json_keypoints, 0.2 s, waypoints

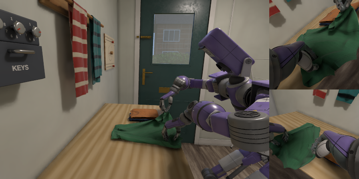R 445 -133 107, -5 34 -94, 99 14 0, 0, tips 15 49 120, 23 54 124, 3 55 124, -13 52 121. L 448 63 22, 2 -6 -100, -95 30 -4, 20, tips 15 -29 125, 21 -64 125, 4 -64 126, -12 -64 122. Base. Camera 615 787 449, 5 -98 -21, -100 -6 2
{"right": {"points": [450.6, -174.0, 220.0, 435.2, -134.4, 107.4, 455.0, -131.6, 107.4], "thumb": [15.4, 48.9, 120.1], "index": [22.7, 54.0, 124.3], "middle": [3.2, 55.4, 123.8], "ring": [-12.8, 51.6, 121.4]}, "left": {"points": [445.9, 69.5, 141.3, 429.3, 68.7, 20.8, 467.7, 56.5, 22.3], "thumb": [14.9, -28.8, 124.5], "index": [21.1, -64.0, 125.2], "middle": [4.1, -64.3, 125.5], "ring": [-12.5, -64.2, 121.6]}, "base": [0.0, 0.0, 0.000]}

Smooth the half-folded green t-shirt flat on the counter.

{"right": {"points": [450.5, -173.9, 220.1, 435.1, -134.4, 107.4, 454.9, -131.6, 107.5], "thumb": [18.6, 64.7, 111.9], "index": [20.3, 42.2, 118.3], "middle": [4.2, 49.5, 121.2], "ring": [-12.8, 51.5, 121.4]}, "left": {"points": [442.1, 70.9, 141.3, 421.0, 71.6, 20.6, 468.2, 56.6, 22.5], "thumb": [14.9, -22.8, 124.5], "index": [21.1, -71.0, 125.2], "middle": [4.1, -71.3, 125.6], "ring": [-12.5, -71.2, 121.6]}}
